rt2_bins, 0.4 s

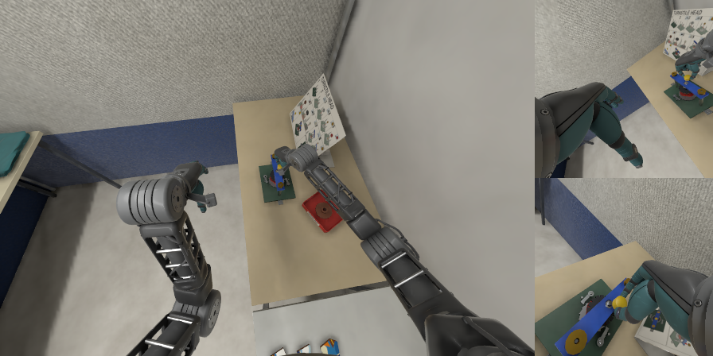R 626 -130 153, 0 0 -100, 95 32 0, 11, tips 15 27 124, 16 63 125, 7 44 63, -10 42 56. L 451 140 380, 0 0 -100, -100 0 0, 96, tips 15 12 123, 21 -106 124, 4 -106 125, -13 -107 122. Base. Head -9 63. Camera 223 -9 846, 45 -7 -89, -15 -99 0

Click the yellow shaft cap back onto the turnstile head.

0 126 134 124 128 128 128 255 128 128 128 128 128 128 128 128 128 128 128 128 128 128 128 128 128 128 0 128 128 128 128 128 128 128 128 128 128 128 128 128 128 128 128 128
